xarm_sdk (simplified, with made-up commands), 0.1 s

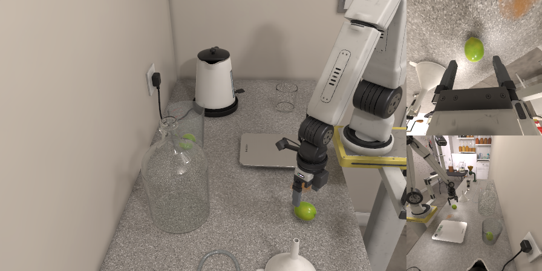R 288 189 80, 0 0 -100, -68 -74 0, 68. Camera 430 843 720, 13 -80 -58, -99 -13 -5
arm.set_servo_cartesian([288.4, 188.7, 79.9, 179.9, -0.2, -42.6])
arm.set_gripper_position(850)

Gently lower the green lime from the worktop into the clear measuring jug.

arm.set_servo_cartesian([288.8, 189.6, 75.9, 179.9, -0.2, -42.1])
